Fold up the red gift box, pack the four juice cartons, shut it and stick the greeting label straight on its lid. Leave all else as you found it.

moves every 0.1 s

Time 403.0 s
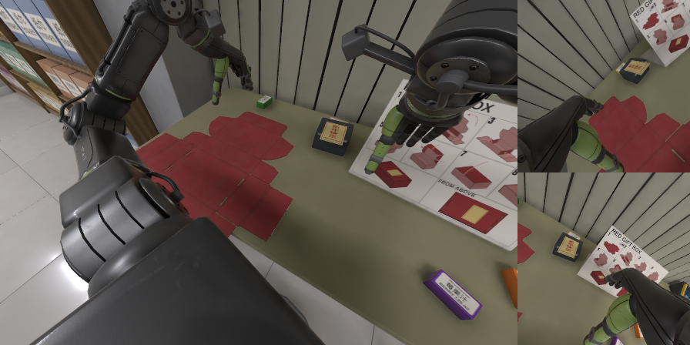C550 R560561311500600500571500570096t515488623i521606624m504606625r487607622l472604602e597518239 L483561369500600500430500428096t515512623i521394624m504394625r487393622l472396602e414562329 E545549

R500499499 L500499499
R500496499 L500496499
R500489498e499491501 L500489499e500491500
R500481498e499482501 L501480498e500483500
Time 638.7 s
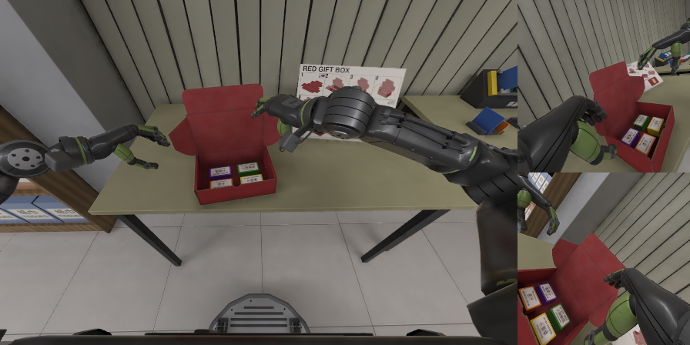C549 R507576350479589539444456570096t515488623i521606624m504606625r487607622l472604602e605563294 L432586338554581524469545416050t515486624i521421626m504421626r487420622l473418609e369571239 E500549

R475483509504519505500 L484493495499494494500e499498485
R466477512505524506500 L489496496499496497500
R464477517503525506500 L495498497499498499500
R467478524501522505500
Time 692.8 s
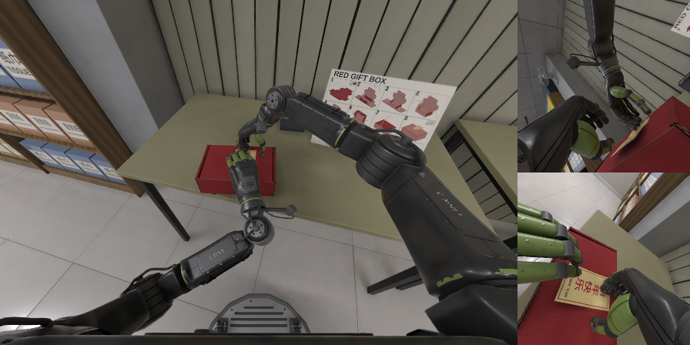C549 R496615371511599496408512538051t515514624i521580626m504580626r488580622l473582609e563567311 L485609348463543582498588453026t514474624i521434625m504434625r488433622l473431609e438627262 E500549

L465490489496512495500t501498500e449495487
Ri499502500 L449484489495518491500e421483483
L440480488494522489500e410472470
Ri499501500m500503501 L440479488494523490500e416464458
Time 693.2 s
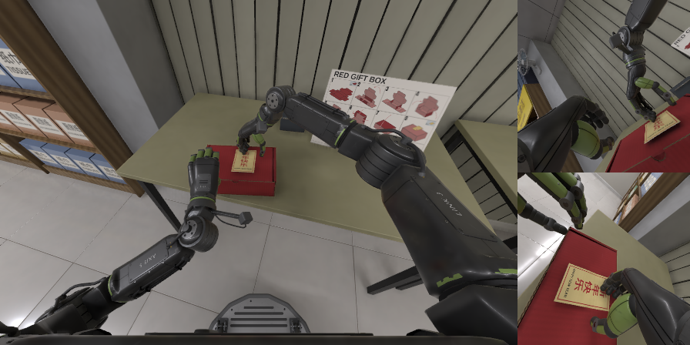C549 R497616371511599495408512538050t515514624i521580626m504579625r488580622l473582609e564567310 L464602344493554584496584446024t515473624i521434625m504434625r488433622l473431609e409621253 E500549

L453482489495519492500e432459464
L468486492496514494500e448457477
L485493497498507497500e473473489
L496498500
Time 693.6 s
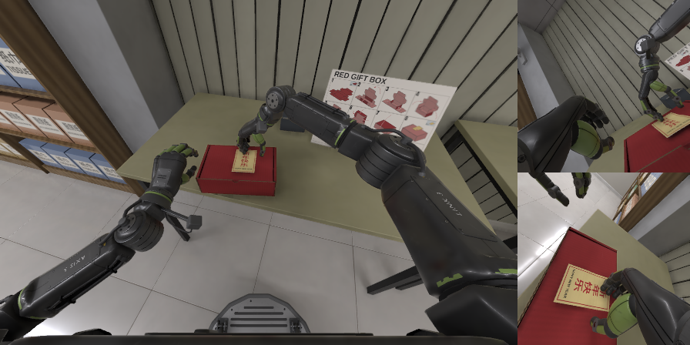C549 R497615371511599495408512538050t515514624i521580626m504579625r488580622l473582609e564567311 L453598341512557581492582443024t515473624i521434625m504434625r488433622l473431609e386605242 E500549

hold
Ri500501500m499504501
hold
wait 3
L502499500
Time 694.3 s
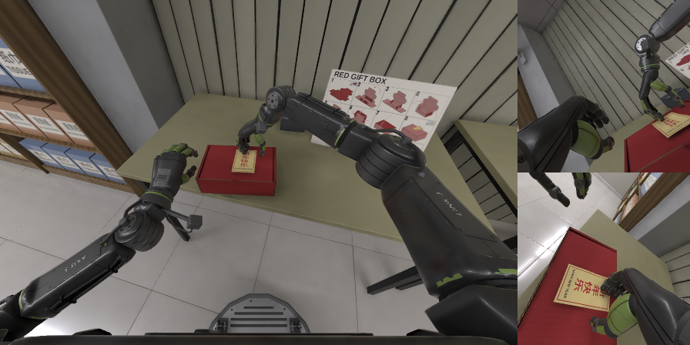C549 R497616371511599496408512538050t515514624i521580625m504579625r488580622l473582609e564567311 L453598341511557581492582443024t515473624i521434625m504434625r488433622l473431609e386605242 E500549

hold
Ri500501500m500504501
Ri501500500
R502505496i501500500
R502504490
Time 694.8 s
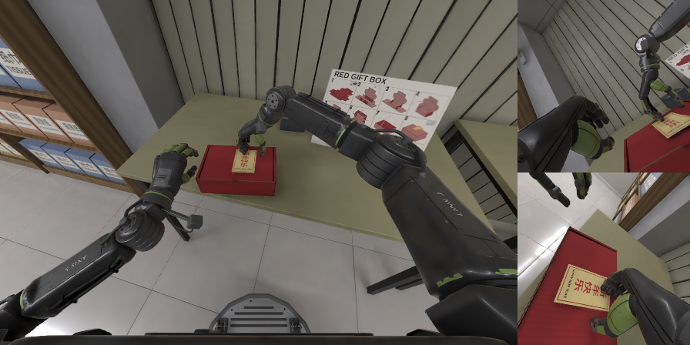C549 R497615370511599496409512539051t515514624i521580625m504580625r488580622l473582609e564567310 L453598341511557581492582443024t515473624i521434625m504434625r488433622l473431609e386605242 E500549

R501504482i500499500
R501504474
R500504470498500498500
R500503469m501501501
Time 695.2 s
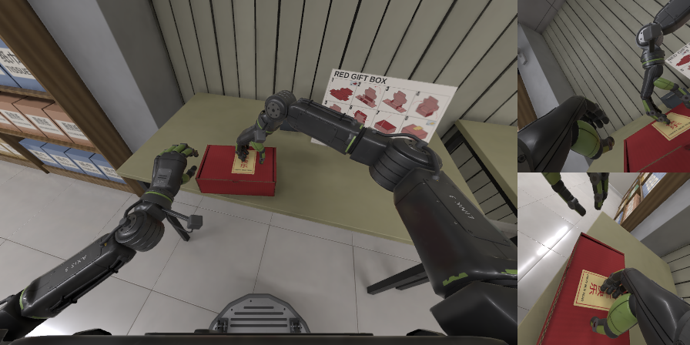C549 R496615360512599495409513539051t515514624i521579625m503582625r488580622l473582609e571568309 L453598341511557581492582443024t515473624i521434625m504434625r488433622l473431609e386605242 E500549

R503503472m501500501
R508503477m501499501
R512502488
R513502503m500498500
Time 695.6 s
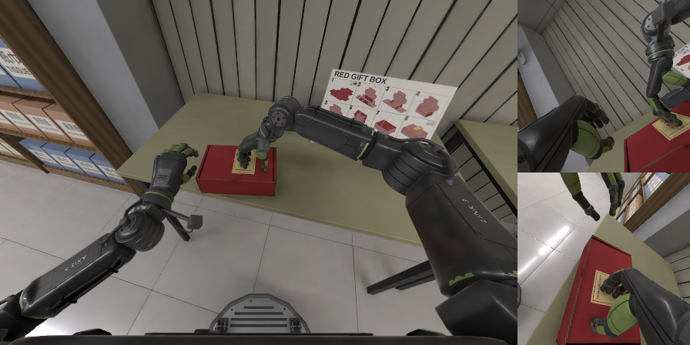C549 R499615353513599495409513538051t515514624i521579625m505581626r488580622l473582609e578569307 L453598341511557581492582443024t515473624i521434625m504434625r488433622l473431609e386605242 E500549

R511502516m500498500
R507502523
R504502525
R502502526
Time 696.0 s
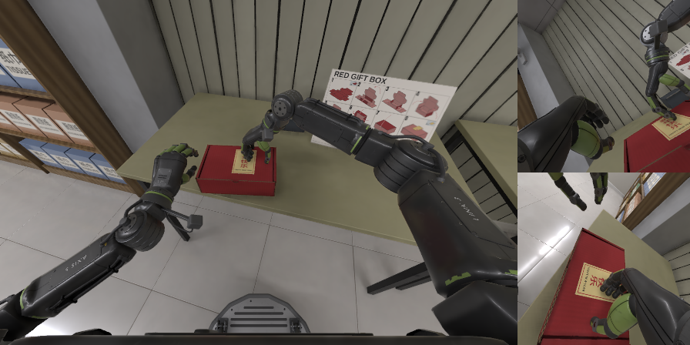C549 R501616363513599494409514538048t515514624i521578625m505577625r488580622l473582609e574568309 L453598341511557581492582443024t515473624i521434625m504434625r488433622l473431609e386605242 E500549

R497503521
R489504514i499501500m499503501
R483504505i499503500m499505501
R481504497
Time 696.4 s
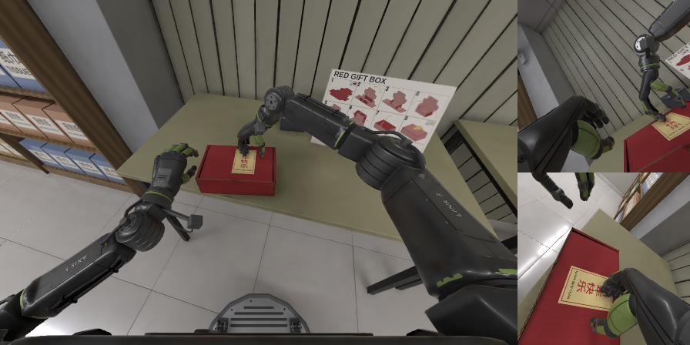C549 R495616368513599494409514539047t515514624i520576625m504576625r488580622l473582609e564568310 L453598341511557581492582443024t515473624i521434625m504434625r488433622l473431609e386605242 E500549

R485505487i500505501m500507501
R491505478i501506501
R497505472m500506501
R499505469m500504501
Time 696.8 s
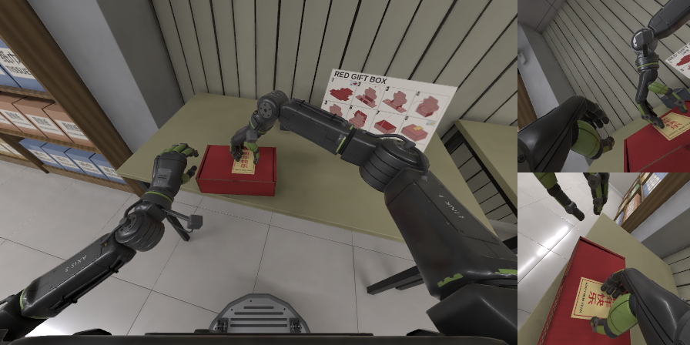C549 R491616360512599495409513539052t515514624i520581625m503581625r488580622l473582609e567569310 L453598341511557581492582443024t515473624i521434625m504434625r488433622l473431609e386605242 E500549

R500504472m500503501
R501503478m501501501
R501503485
Ri501500500m501500501
